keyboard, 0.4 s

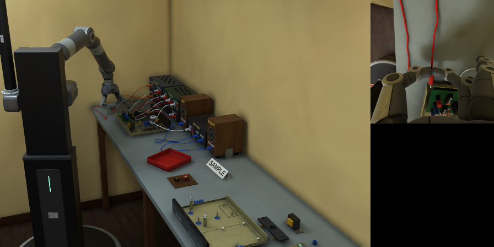R -471 1019 2907, 6 100 4, 86 -7 51, 0, tips 0 -12 158, 30 109 169, 0 9 160, -30 103 172. Base. Camera 1860, 0 36 93, 100 0 0

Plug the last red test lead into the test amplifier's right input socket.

> r29 s2 q2 thumb 0 -1 1 index 0 -5 3 ring 0 -5 2
